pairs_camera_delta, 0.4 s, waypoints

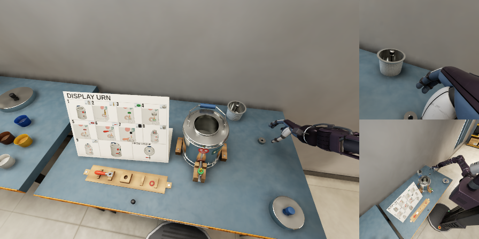R 399 58 666, -43 45 78, 27 -76 59, 65, tips 13 1 105, 20 78 106, 5 78 105, -8 34 55, -18 33 50. Base. Camera 672, 0 -63 -78

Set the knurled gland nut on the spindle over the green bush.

position x=+5 y=+24 z=+73 rotation rx=-6.8 ry=+16.7 rz=-21.3 grip=+1 thumb thumb_x=+0 thumb_y=+1 thumb_z=+0 index index_x=+0 index_y=-2 index_z=+0 middle middle_x=+0 middle_y=-2 middle_z=+0 ring ring_x=+0 ring_y=+0 ring_z=-1 little little_x=+0 little_y=+0 little_z=+0 | base forward=+0 left=+0 turn_left=+0.0
